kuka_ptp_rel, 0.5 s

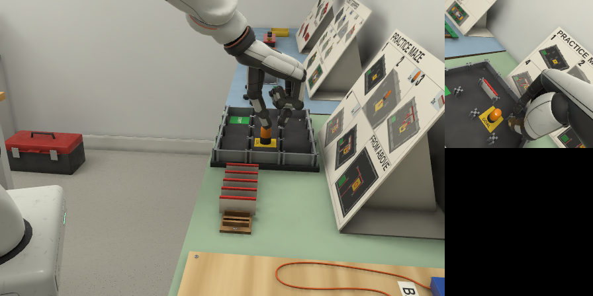R joints -19 8 113 -36 25 36, 642 183 84, 7 3 -100, 100 2 7, 2, tips 22 49 177, 23 84 178, 9 61 103, -14 58 91, -30 56 82. Torso joints 377. Camera 297 -704 442, 23 88 -41, 97 -25 1

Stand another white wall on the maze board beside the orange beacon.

PTP_REL {A1 8.77, A2 -4.44, A3 5.12, A4 39.97, A5 -3.16, A6 -52.64}
GRIP(2.0)
SET_ring({ring_x 0.0, ring_y -1.1, ring_z 1.5})
SET_little({little_x -0.5, little_y -0.2, little_z 1.1})
